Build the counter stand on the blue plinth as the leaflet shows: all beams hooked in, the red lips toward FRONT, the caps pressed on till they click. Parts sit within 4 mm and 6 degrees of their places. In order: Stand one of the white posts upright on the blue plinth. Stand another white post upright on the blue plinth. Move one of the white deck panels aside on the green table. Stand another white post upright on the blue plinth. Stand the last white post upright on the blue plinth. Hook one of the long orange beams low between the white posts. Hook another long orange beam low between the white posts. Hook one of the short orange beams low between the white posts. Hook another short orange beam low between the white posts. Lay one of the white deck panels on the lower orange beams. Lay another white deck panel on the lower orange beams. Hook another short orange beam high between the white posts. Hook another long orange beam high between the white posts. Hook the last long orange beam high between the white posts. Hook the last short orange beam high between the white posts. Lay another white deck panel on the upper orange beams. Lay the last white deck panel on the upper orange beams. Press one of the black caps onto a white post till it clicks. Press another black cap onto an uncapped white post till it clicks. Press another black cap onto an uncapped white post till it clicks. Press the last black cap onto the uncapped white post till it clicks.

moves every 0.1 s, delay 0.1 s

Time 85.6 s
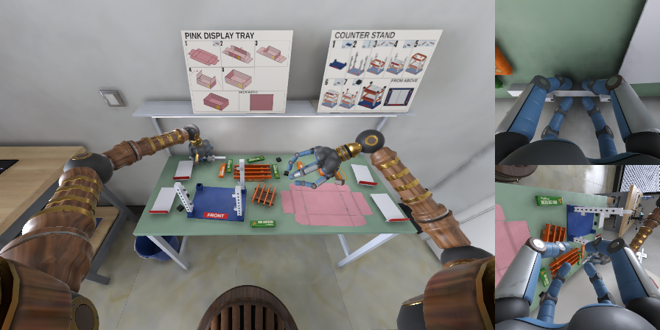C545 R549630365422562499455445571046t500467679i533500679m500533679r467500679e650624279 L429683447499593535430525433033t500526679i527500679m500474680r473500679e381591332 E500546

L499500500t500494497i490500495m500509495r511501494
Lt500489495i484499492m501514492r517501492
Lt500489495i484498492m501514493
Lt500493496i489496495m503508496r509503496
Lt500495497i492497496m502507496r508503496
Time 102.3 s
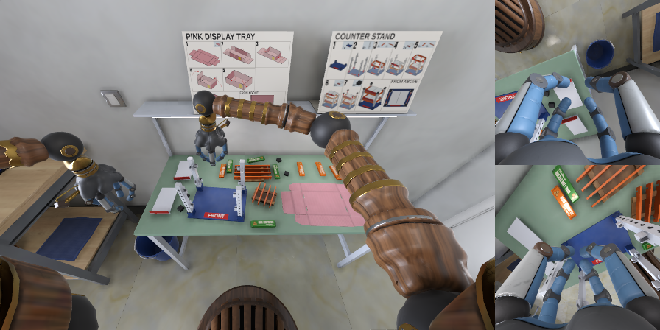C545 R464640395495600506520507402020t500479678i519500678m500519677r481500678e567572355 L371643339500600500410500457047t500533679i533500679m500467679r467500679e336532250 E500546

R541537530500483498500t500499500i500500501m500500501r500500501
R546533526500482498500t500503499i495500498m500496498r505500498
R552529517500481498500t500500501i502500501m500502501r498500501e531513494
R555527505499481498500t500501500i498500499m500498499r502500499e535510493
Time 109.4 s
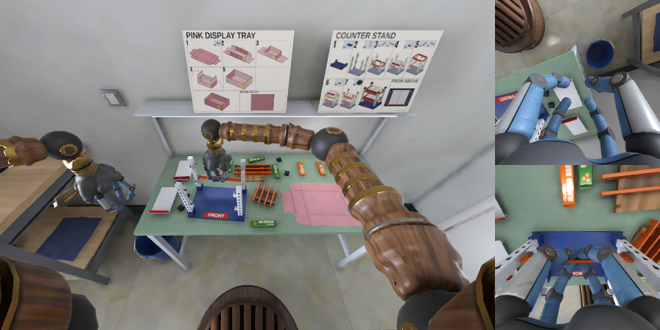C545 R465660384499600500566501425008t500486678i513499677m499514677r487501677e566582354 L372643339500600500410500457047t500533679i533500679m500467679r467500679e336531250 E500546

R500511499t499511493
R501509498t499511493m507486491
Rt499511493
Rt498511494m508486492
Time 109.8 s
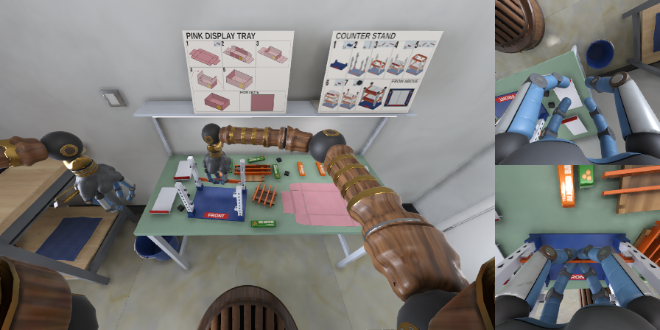C545 R465664385499600500566500425008t500486678i513499677m499513677r487501677e566584354 L372643339500600500410500457047t500533679i533500679m500467679r467500679e336531250 E500546

R501500499t498511494
Rt499509495i490504494m504489494r511496493
Rt500503498i496503498m502496498r504497498
Rt500499500i501500500m500500499r499500500
Rt500499500m500501500
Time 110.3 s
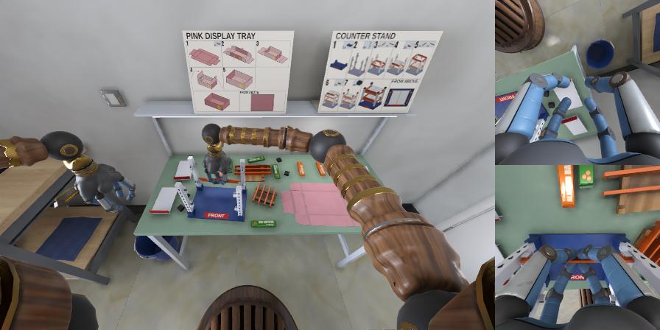C545 R465664385499600500566500425011t500485678i514498677m498515677r485502677e565584354 L372643340500600500410500457047t500533679i533500679m500467679r467500679e336531250 E500546

Rt500498500i502501500m501502500r499499500
Rt500498500i503501500m501502500r498499500
Rt500497500i503501500m501503500r497499500
Rt500498499i503501500
R501498499t500500499i500501500m501500500r500499500
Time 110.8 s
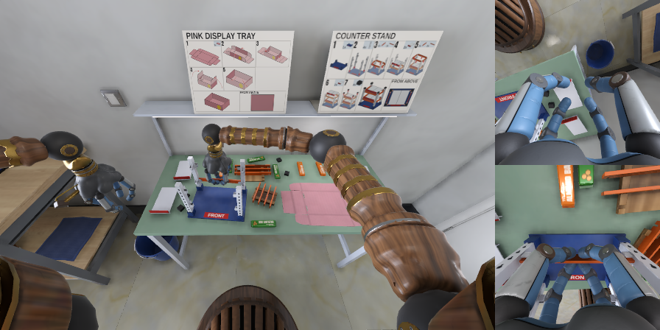C545 R465665385499600500566500425016t500482678i517499677m499518677r483501677e566584354 L372643339500600500410500457047t500533679i533500679m500467679r467500679e336531250 E500546

R501487499t500501500i500500501
R502476501t500500501i501500501m500500501r500499501
R508478516501499499500t500499501m500501501r499500501
R516489533502498499500e497490502
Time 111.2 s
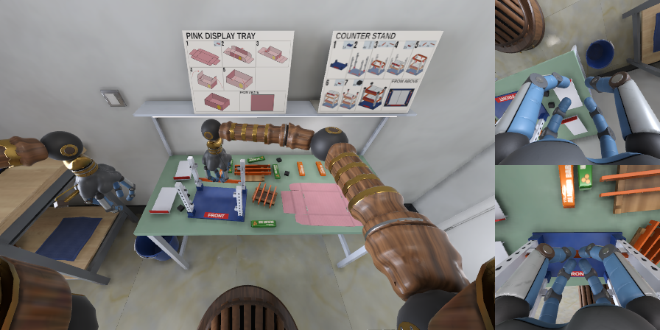C545 R467658388500600501566501425017t500482678i518499678m499518678r482500678e566580354 L372643340500600500410500457047t500533679i533500679m500467679r467500679e336531250 E500546

R526504542502498499500i501501500m501501500r499500500e504496500
R536514543504497500500e514502499
R546517536506497501500t500499501m500501501
R554517527507497501500i501500501r499499501
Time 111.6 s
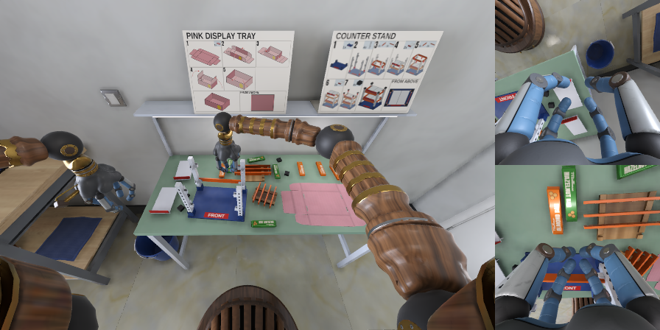C545 R481662406500600506569504428018t500481679i519500678m500519678r482501678e574580353 L372643339500600500410500457047t500533679i533500679m500467679r467500679e336531250 E500546

R558518515509497501500
R556518506511497501500e555509486
R546515497512498500500e548504486
R533512490512499499500e536502488
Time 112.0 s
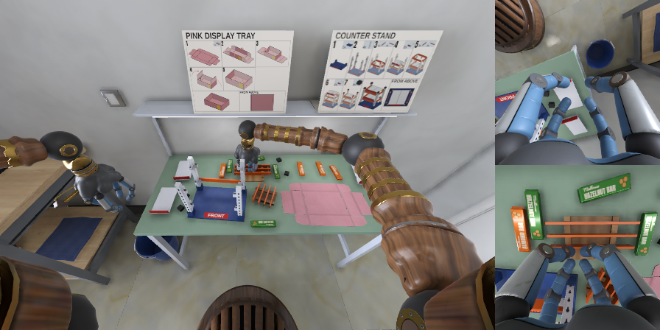C545 R504670411498598521572516432019t500481679i520500679m500519679r481500679e596583348 L371643339500600500410500457047t500533679i533500679m500467679r467500679e335531250 E500546

R517507490508500499500
R506501496
hold
hold
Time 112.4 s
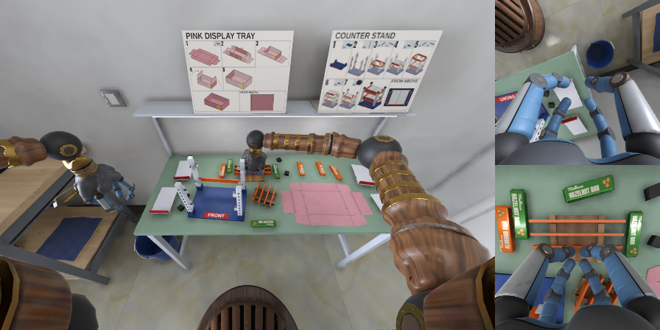C545 R508672409499596528572520434019t500481679i520500679m500519679r481500679e602584346 L371643340500600500410500457047t500533679i533500679m500467679r467500679e336531250 E500546

hold
hold
R501506505
R501513511
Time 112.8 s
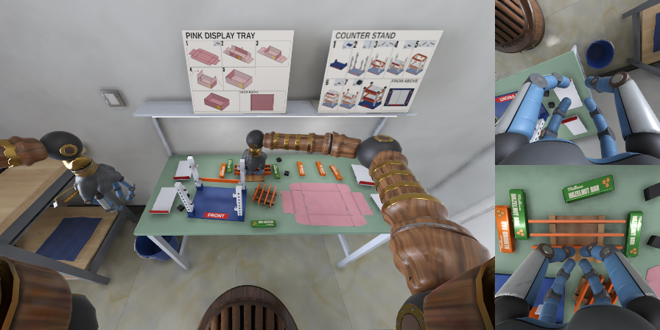C545 R508673410499596528572520434019t500481679i520500679m500519679r481500679e601584347 L371643340500600500410500457047t500533679i533500679m500467679r467500679e336531250 E500546

R501516509
R501516502
R501517498
R501515499
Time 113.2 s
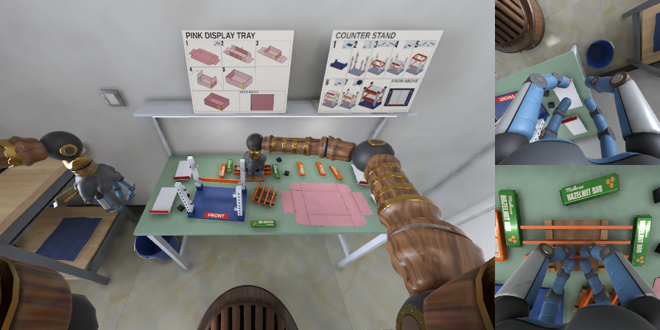C545 R508681412499596527572519434019t500481679i520500679m500519679r481500679e599589346 L371643339500600500410500457047t500533679i533500679m500467679r467500679e336531250 E500546

R501509499
hold
Rt500506500i494500500m500495500r505501500
hold
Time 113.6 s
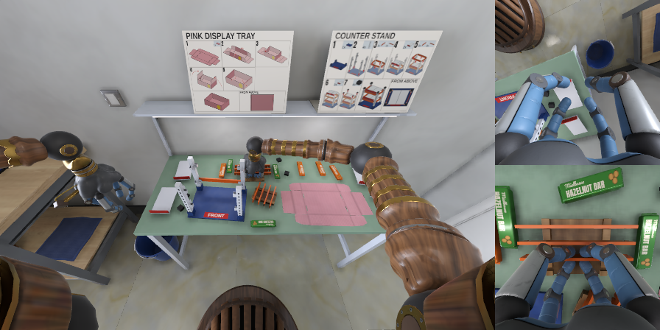C545 R508683413499596527572520434017t500482679i519500679m501518679r482499679e599590346 L371643340500600500410500457047t500533679i533500679m500467679r467500679e336531250 E500546

Rt500506499i494500499m499495500r505501500
Rt500504497i495500497m499496497r504501497
Rt500508495i489501493m499489493r511501493
Rt500512493i484501490m499482489r517501489
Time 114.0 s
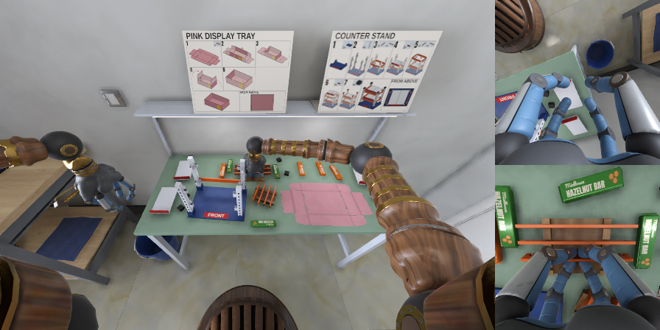C545 R508683413499596527572520434011t500485679i514499678m500515678r485500678e599590346 L371643340500600500410500457047t500533679i533500679m500467679r467500679e336531250 E500546

Rt500512493i484502491m501483490r518499490
Ri486502492r516498491
Rm504486492
Ri487503492r515497491
Rt500508495i489503494m504488493r513497493
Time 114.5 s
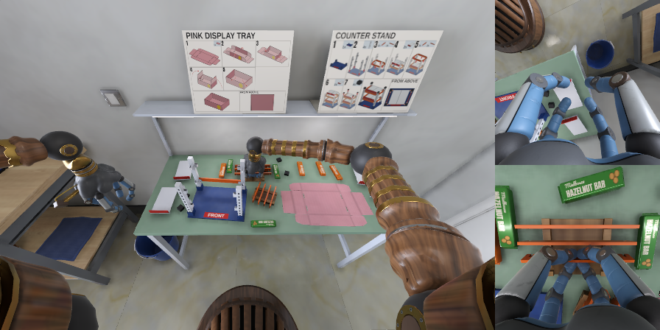C545 R508683413499596527572520434007t500487678i513499677m498513677r486501678e599590346 L371643340500600500410500457047t500533679i533500679m500467679r467500679e336531250 E500546

R501493499t500510494i487503492m504485491r515496491
R501480499t499509495i489504493m505487493r514496492
R504465495500501502500t499507496i492504495m505491495r511496494
R510454488500503504500r511495494e521477496
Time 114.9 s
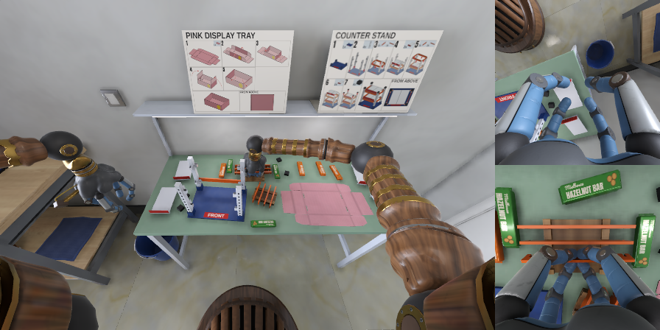C545 R508677412499596527572520433007t500487678i513499677m498513677r486501678e602586346 L371643339500600500410500457047t500533679i533500679m500467679r467500679e336531249 E500546

R515448482499504506500t499508496i490505495m505489494r513495493
R514444477499505507500t499509494i488505493m505487492r515495491
R511443473499506507500t499511494i486505492m505485491r516495490
R507443471498506506500t499510494r516494490e522479490
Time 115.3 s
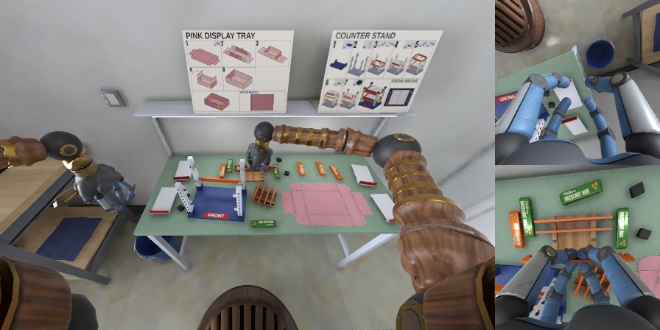C545 R513655404492596528565526429007t500487678i513499678m499513677r486501678e616577341 L371643339500600500410500457047t500533679i533500679m500467679r467500679e335531250 E500546

R501444470497506505500t499510494e514474494
R495444469497506504500t499510494i487506492m506485491
R488448466496506502500
R483453461495506501500
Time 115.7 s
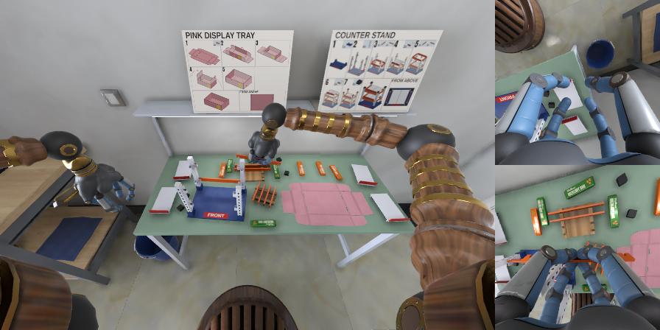C545 R513630391487596526556529422007t500487678i513499677m499513677r486501677e620565339 L371643340500600500410500457047t500533679i533500679m500467679r467500679e335531250 E500546

R476462456494505500500t499510494i487507492r516493490e479477511
R471471452493504498500e473476514
R468481449493503497500
R466489447493502496500t499510494m507485491r516492490
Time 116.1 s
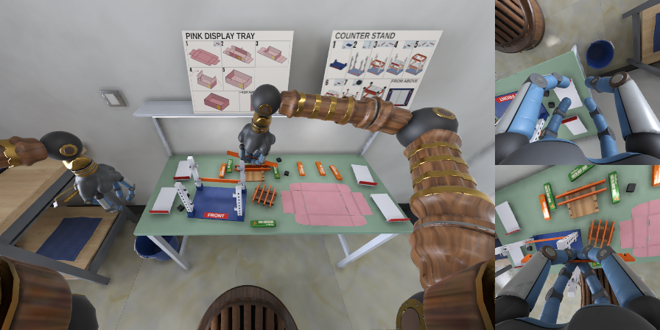C545 R502616371490598519551521416007t500487678i513499677m499513677r486501677e610556344 L371643340500600500410500457047t500533679i533500679m500467679r467500679e335532250 E500546

R465497447493502496500t499510494e454493518
R464505448493501496500t499510494i487508492r516491490e451496517
R463516453493500496500t499510494e451505516
R464528461494500497500t498510494m508485491e451513513
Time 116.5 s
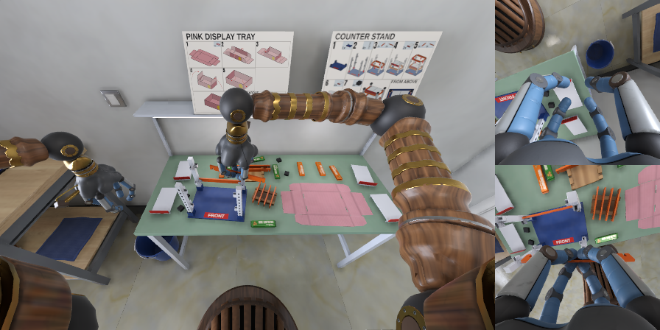C545 R487617349497599510550511414007t500487678i513499677m499513677r486501677e590555351 L371644340500600500410500457047t500533679i533500679m500467679r467500679e336532250 E500546

R467540471495499498500t498510494r516491490e457523511
R470549482496497499500t498510494e464531508 Le499502503
R474554491496497500500t498510494r516490490e471533505 Le499503501
R477556497497497501500t498510494i487509492e476537502
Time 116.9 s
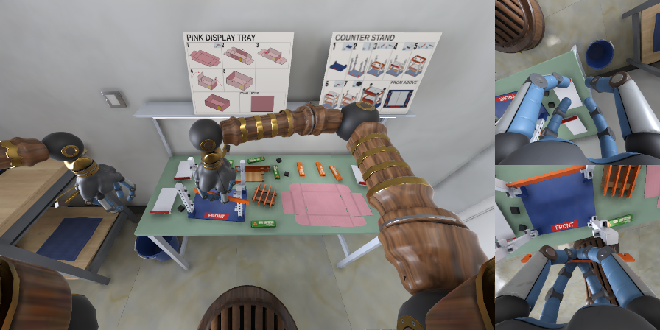C545 R472636338501600503552502415007t500486678i513499677m499513677r486501677e573566355 L372644340500600500410500457047t500533679i533500679m500467679r467500679e336532250 E500546

R480548501498497501500t498510494m509485491e482531501
R486539501499497501500t498510494e485526499
R491524501t498510494e492517499
R497509500t498510494e497507499
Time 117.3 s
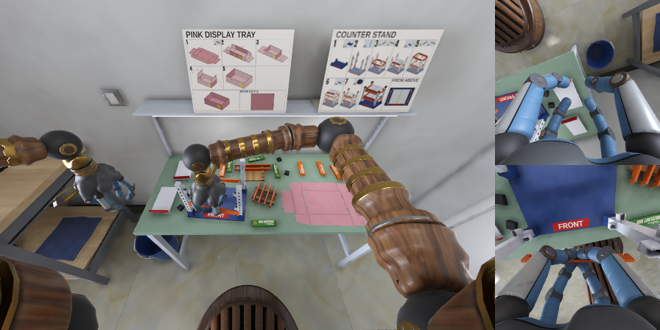C545 R464656337501600499555499417007t500486678i513499678m499513677r486500677e566577354 L372643340500600500410500457047t500533679i533500679m500467679r467500679e336531250 E500546

Rt498511494e501502500
Rt498511494
R501499499500500501500t498510494m510485491
R500499504t498510494
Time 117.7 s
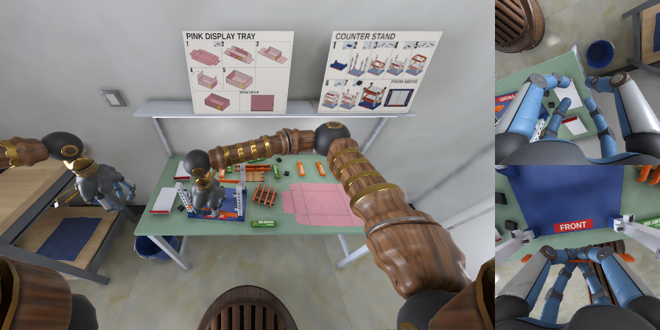C545 R464657338500600500555500417007t500486678i513499678m499513677r486500677e566577355 L372643340500600500410500457047t500533679i533500679m500467679r467500679e336532250 E500546

R500500512500501501500t498511494i487510492
R500500515t498511494
R501500512t498510494
R499501508501499500500t498510494
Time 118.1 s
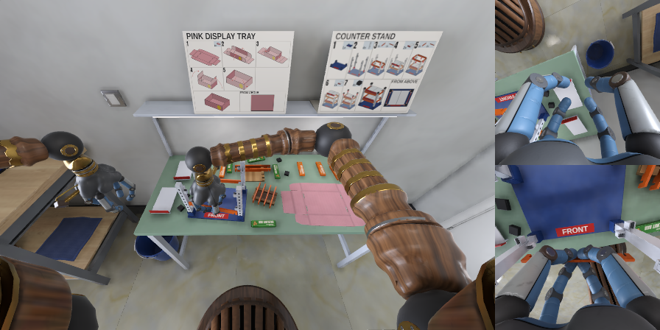C545 R463657343499600500555500416007t500486678i513499678m499513677r486500677e567578354 L372643340500600500410500457047t500533679i533500679m500467679r467500679e336532250 E500546

R497501505501497500500t498511494
R497501504500495500500t498510494
R499500505500493500500t498510494
R501500506500493500500t497511494
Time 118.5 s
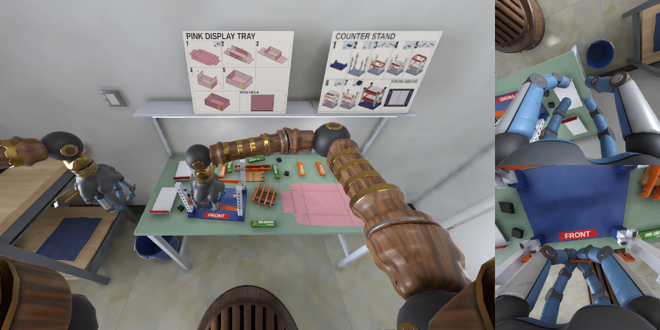C545 R462658346500600500559500420007t500486678i513499678m499513677r486500677e566578355 L372643340500600500410500457047t500533679i533500679m500467679r467500679e336532250 E500546

R502501505501494501500t497510494
R502502502501496501500t497510494
R502502500t497510494
R502503499500500500500t497510494e498500500
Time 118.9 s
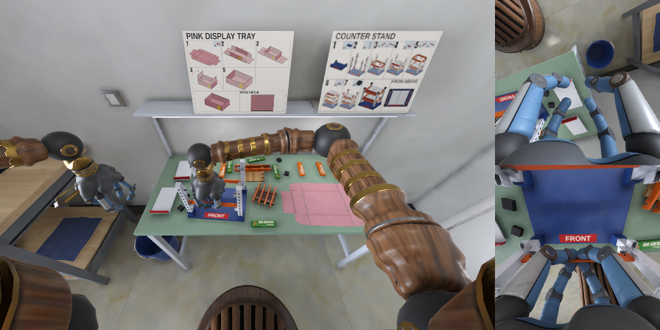C545 R462659348499600500566501424007t500486678i513499678m499513677r486500677e567578354 L372643340500600500410500457047t500533679i533500679m500467679r467500679e336532250 E500546

R502505499t497510494e497501500
R501508499t497511494e497503500
R501512499t497511494
R501510499t497510494
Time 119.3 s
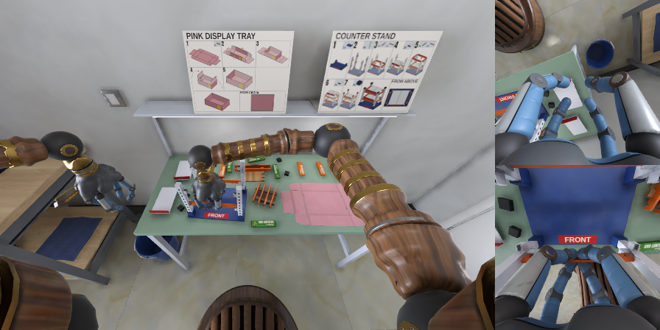C545 R463662348499600500565500424007t500486678i513499678m499513677r486500677e566579354 L372643340500600500410500457047t500533679i533500679m500467679r467500679e336531250 E500546

R501504499t497510494
R501500499t497510494
Rt497510494
Rt497510494
Rt499505497i493504497m504492496r508496496
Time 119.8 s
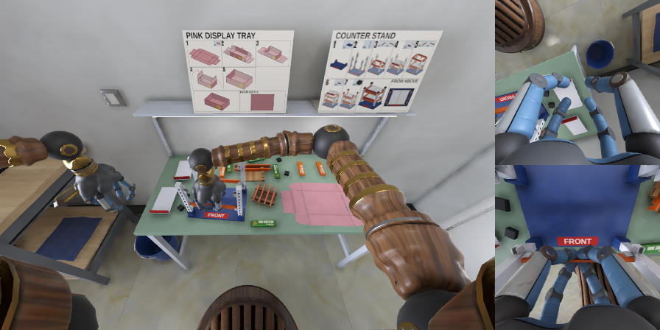C545 R463664348499600500565501424007t500486678i513499678m499513677r486500677e566580354 L372643340500600500410500457047t500533679i533500679m500467679r467500679e336531250 E500546

Rt500500501i499500500m500499500r501500500
Rt500499500i501500500m500501500r499500500
Rt500498500i502501500m501502500r499499500
R501501499t500498499i503501499m501502499r498499499
Rt500497500i503501500m501503500r497499500
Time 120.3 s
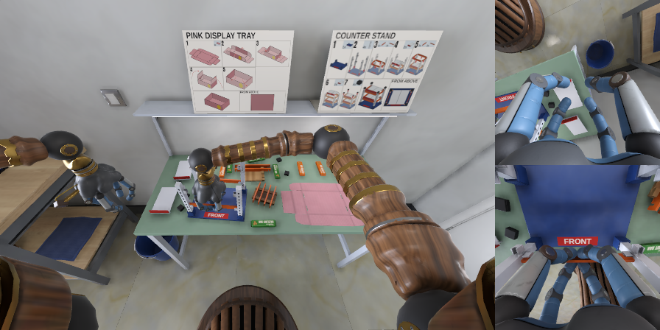C545 R463664348499600500565501424012t500484678i515498678m498515678r484501678e566580354 L372643340500600500410500457047t500533679i533500679m500467679r467500679e336531250 E500546

Ri503501500m501503500r497499500
Rt500498500r498499500
R501492499t500500499i500501500m501500500r500499500
R501480499t500500499r501500500
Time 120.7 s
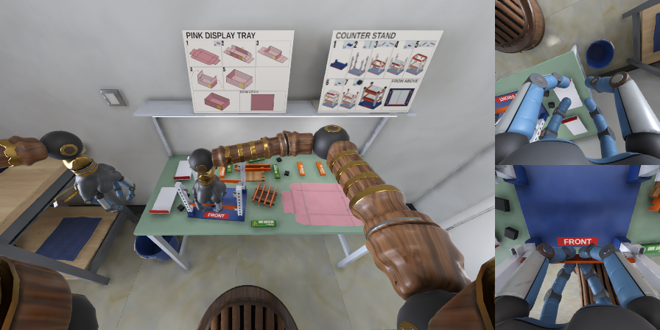C545 R463664348499600500565500424017t500482678i518499678m499518678r481500678e567579354 L372643340500600500410500457047t500533679i533500679m500467679r467500679e336531250 E500546

R506468502500505500500t500500501i501500501m500500501r500500501
R514461508500513501500t500499501m500501501e515480501
R522458515499521502500
R529456520498527502500r499500500
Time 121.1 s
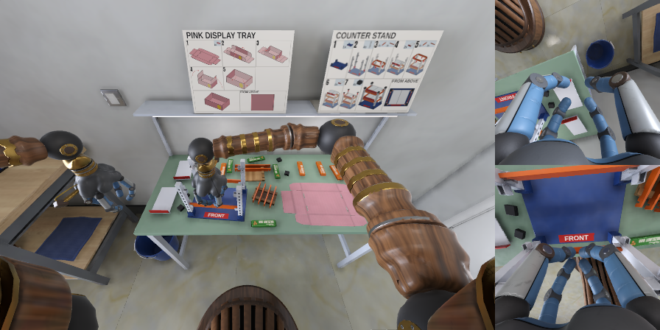C545 R466649350498600501555502416018t500481679i518500678m499518678r481500679e574571355 L372642340500600500410500457047t500533679i533500679m500467679r467500679e336531250 E500546

R534458522498531502500i501500500m501501500
R536462521498533503500e537483493
R539469518498533503500t500499500e540486491
R543477515499532503500e542491488 Le500500505
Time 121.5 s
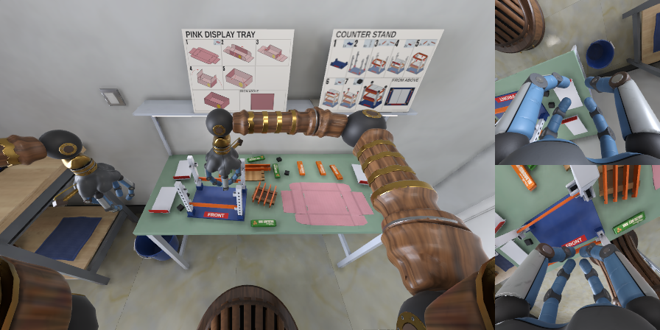C545 R480632360493600500510501400019t500481678i519500678m500519678r481500679e592565351 L372643340500600500410500457047t500533679i533500679m500467679r467500679e336531250 E500546

R547491511499532503500e547500484
R551506507499532503500e551509480
R553520505499531504500e551518476 Le500502503
R551532504498529504500e548526473
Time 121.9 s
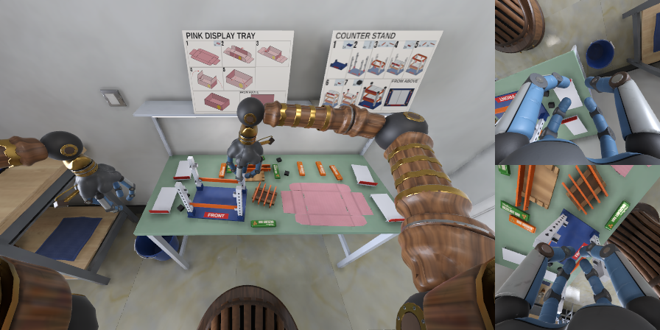C545 R501631365488599503461499408020t500480678i519500678m500519678r481500679e615567342 L371643340500600500410500457047t500533679i533500679m500467679r467500679e336531250 E500546

R547539504498527503500e541528473
R543542505498526503500e536531472
R541543507497525503500e533532471
R539543508497524503500e527531472
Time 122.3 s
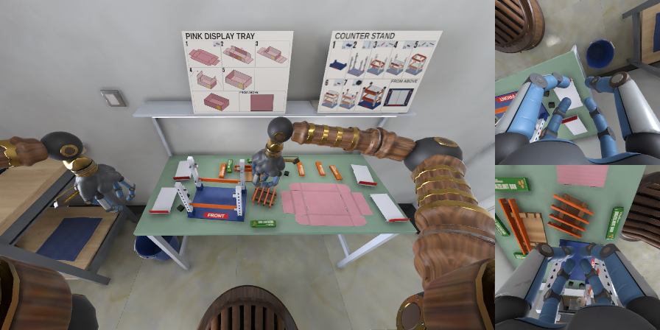C545 R521649368484599505427492432020t500480679i519500678m500519678r481500679e632581329 L371643340500600500410500457047t500533679i533500679m500467679r467500679e335532250 E500546

R534538507498521503500e521527475
R526530505499516502500e515521480
R517519503499511501500
R508508501
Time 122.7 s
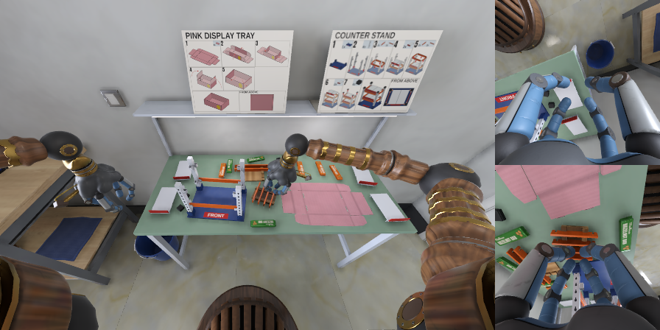C545 R533664372482598506411487456020t500480679i519500678m500519678r481500679e640591320 L371643340500600500410500457047t500533679i533500679m500467679r467500679e335531250 E500546

hold
hold
hold
R501510500
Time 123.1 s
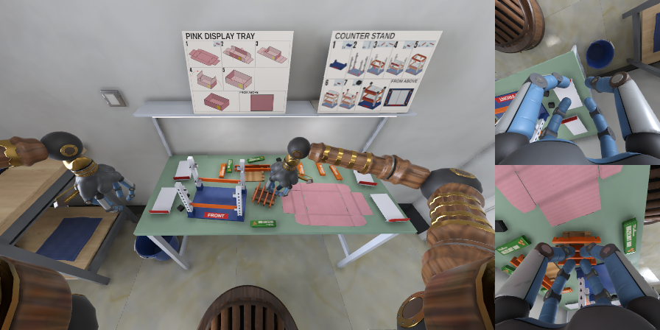C545 R535665372482598506410487458020t500480679i519500678m500519678r481500679e640591320 L371643340500600500410500457047t500533679i533500679m500467679r467500679e335532250 E500546

R501521501
R500523501500499500500
R500520500
R501518499
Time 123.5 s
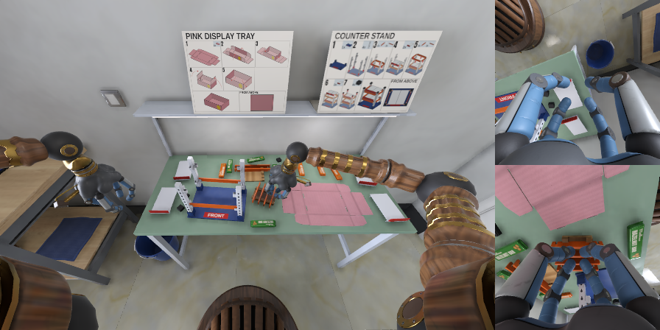C545 R534674373482598506411487457020t500480679i519500678m500519678r481500679e639596319 L371643340500600500410500457047t500533679i533500679m500467679r467500679e335531250 E500546

R501517499
R501516499e498507499
R501515499e499506499
R501510499e499506499
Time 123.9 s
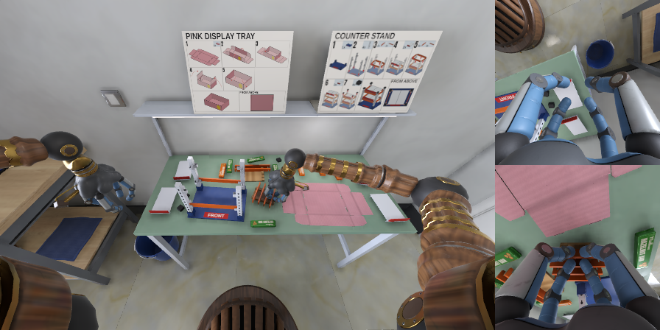C545 R534681373482598506411487457020t500480679i519500678m500519678r481500679e638600319 L371643340500600500410500457047t500533679i533500679m500467679r467500679e335532250 E500546

Re499503500
Ri501501501
Rt500501501i499501501m500498500r502500500
Rt500503501i496501501m500496501r504500501
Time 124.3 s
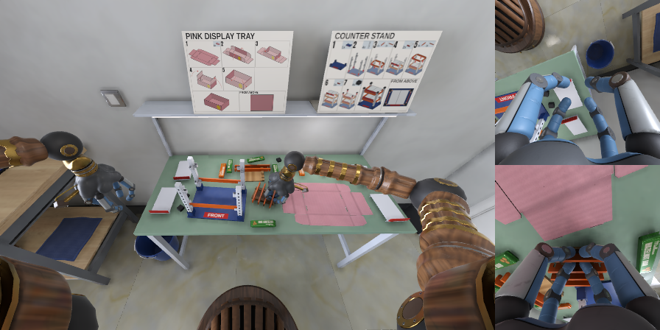C545 R535683373482598506411487457019t500481678i519499678m500519678r481500679e638600319 L371643340500600500410500457047t500533679i533500679m500467679r467500679e335532250 E500546

Rt500504500m500496500r505500500
Rt500505500i494501500m500497500r506500500
Rt500505500i493501499m500500499r501500499
Rt500499500i493501499
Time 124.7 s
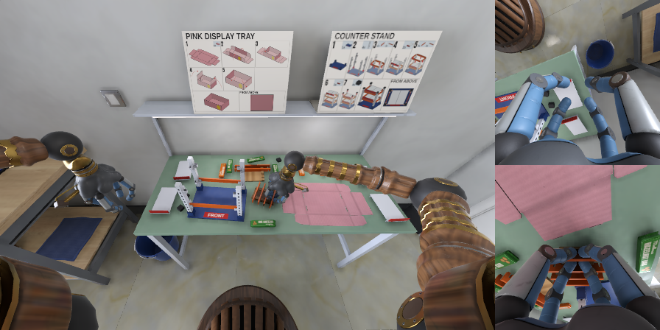C545 R535683373483598506411487457013t500485679i517499680m500517680r483501680e638600319 L371643340500600500410500457047t500533679i533500679m500467679r467500679e335532251 E500546

Rt500499499i492501498
R500502501501500501500i491501498r501499499
Rt500501500i492501498r502499499
R500502500t500505498i491501495m501492497r508499496
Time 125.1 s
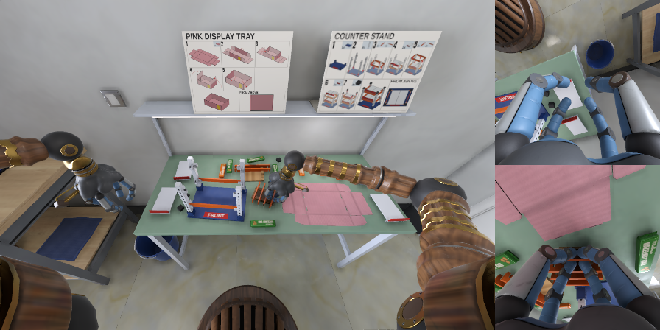C545 R535683373482598506411487457015t500484679i512499680m499518679r482501679e638600319 L371643340500600500410500457047t500533679i533500679m500467679r467500679e335532251 E500546

Rt500510495i485501490m501486492r515499492
Rt500512493i481501487m501482490r520499489
Rr517498490
Rr515497491
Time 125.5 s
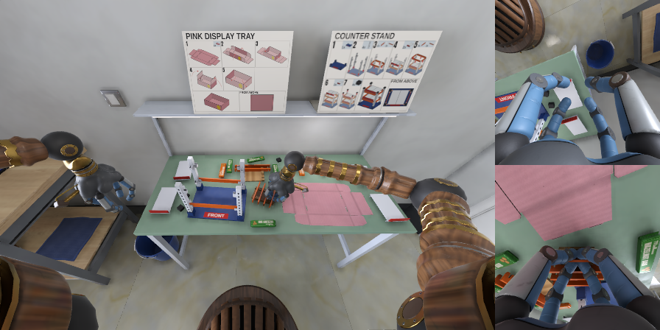C545 R534683373482598506411487457008t500487678i511499679m498515677r486502678e638601319 L371643340500600500410500457047t500533679i533500679m500467679r467500679e335532250 E500546

Rm503486492
hold
Ri482502489r515496491
R501498500
R501487500
R499474499
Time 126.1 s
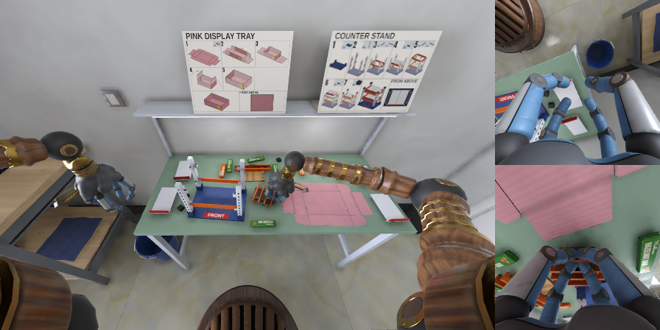C545 R534681373482598507411487457008t500487678i511498679m498514677r486502678e638600318 L371643340500600500410500457047t500533679i533500679m500467679r467500679e335531250 E500546

R492462496500498499500m504486492r515495491e497478512
R483455494500496498500e489472521
R475451492500494497500e482471526
R469450490500494496500e477470529
